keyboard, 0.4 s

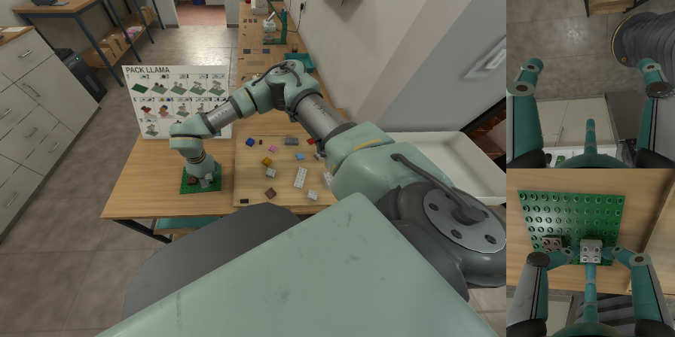R -172 550 326, -2 100 9, 93 5 -37, 27, tips 0 -27 146, 21 15 146, -11 6 141. L -519 271 -35, 0 100 0, 89 0 45, 142, tips 0 82 147, 71 -41 147, -71 -41 147. Base. Head -27 56. Camera 1437, 0 83 56, 100 0 0

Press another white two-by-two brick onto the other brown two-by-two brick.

R> d45 r43 w13 z21 thumb 0 -5 0 index 7 2 1 middle -15 8 4
